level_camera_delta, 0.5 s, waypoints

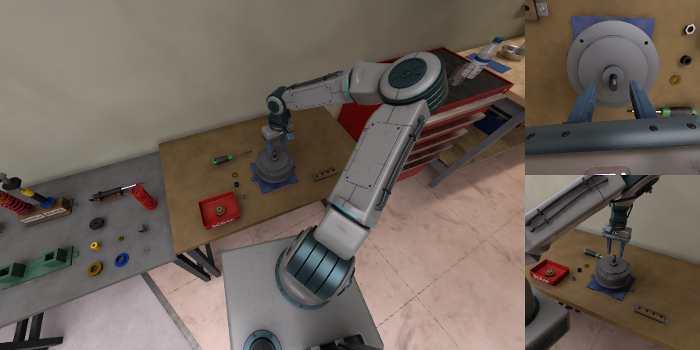R 54 624 560, -1 100 0, -88 -1 -48, 44. Base. Head -12 55. Camera 797, 0 82 57, 100 0 0

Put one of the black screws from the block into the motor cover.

R592509489499545500500 B500500500 E500500
